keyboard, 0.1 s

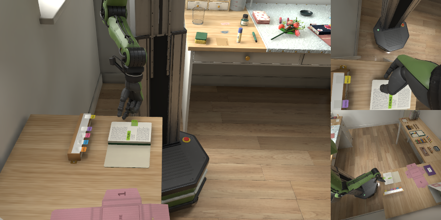R -137 782 1014, -37 66 -66, 35 75 56, 12, tips 15 28 125, 16 65 125, 6 44 74, -10 40 66. Base. Camera 827, 2 60 80, 100 -3 0

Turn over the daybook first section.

> f3 s2 e1
